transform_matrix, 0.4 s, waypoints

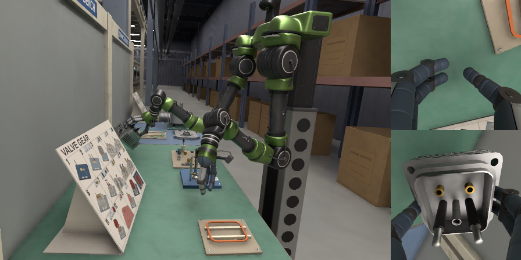R 663 -234 139, 76 0 -65, 54 55 64, 89, tips 0 -54 145, 12 53 147, -12 53 147. L 358 380 80, 0 0 -100, 50 87 0, 20, tips 0 19 145, 12 -18 146, -12 -18 147. Base. Camera 517 1180 437, -14 -97 -19, -99 13 6
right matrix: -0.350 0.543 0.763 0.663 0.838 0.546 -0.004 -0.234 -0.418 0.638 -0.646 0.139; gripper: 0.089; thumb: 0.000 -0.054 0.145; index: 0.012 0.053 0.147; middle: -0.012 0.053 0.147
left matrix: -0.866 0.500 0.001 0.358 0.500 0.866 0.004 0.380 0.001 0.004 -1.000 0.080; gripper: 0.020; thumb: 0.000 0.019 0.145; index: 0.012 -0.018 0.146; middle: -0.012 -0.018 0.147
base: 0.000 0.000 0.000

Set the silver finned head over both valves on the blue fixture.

right matrix: 0.009 0.553 0.833 0.597 0.965 -0.222 0.137 -0.149 0.261 0.803 -0.535 0.175; gripper: 0.075; thumb: 0.000 -0.014 0.139; index: 0.012 0.022 0.144; middle: -0.012 0.022 0.144
left matrix: -0.866 0.500 0.002 0.358 0.500 0.866 0.003 0.380 0.000 0.004 -1.000 0.080; thumb: 0.000 0.019 0.146
